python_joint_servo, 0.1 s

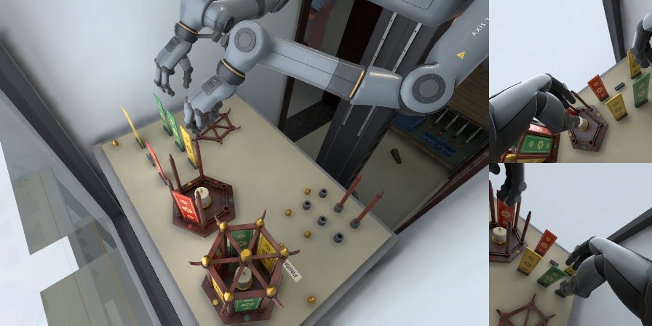R joints 9 32 -18 105 18 -69 28, 584 -270 266, -1 1 -100, 100 0 -1, 34, tips 17 22 124, 26 72 125, 6 72 124, -13 41 67. L joints 42 11 -55 82 8 -74 64, 608 -81 287, 2 -6 -100, -100 7 -2, 26, tips 16 -26 123, 25 -68 125, 6 -68 125, -13 -40 66. Torso joints 898. Base. Camera 827 353 748, -39 -47 -79, -80 60 4
right.servo_j([0.159, 0.562, -0.309, 1.835, 0.322, -1.196, 0.484])
right.gripper.move(0.034)
right.move_thumb(0.017, 0.022, 0.124)
right.move_index(0.026, 0.072, 0.125)
right.move_middle(0.006, 0.072, 0.124)
right.move_ring(-0.013, 0.041, 0.067)
left.servo_j([0.731, 0.186, -0.968, 1.438, 0.143, -1.284, 1.121])
left.gripper.move(0.026)
left.move_thumb(0.016, -0.026, 0.123)
left.move_index(0.025, -0.068, 0.125)
left.move_middle(0.006, -0.068, 0.125)
left.move_ring(-0.013, -0.040, 0.066)
torso.move(0.898)
base.move(0.000, 0.000, 0.000)

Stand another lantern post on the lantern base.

right.servo_j([0.158, 0.562, -0.309, 1.835, 0.320, -1.195, 0.485])
right.move_thumb(0.017, 0.021, 0.123)
left.servo_j([0.604, 0.200, -0.930, 1.529, 0.077, -1.278, 1.101])
left.move_thumb(0.017, -0.026, 0.123)
left.move_index(0.026, -0.068, 0.125)
left.move_middle(0.006, -0.068, 0.124)
left.move_ring(-0.013, -0.041, 0.066)
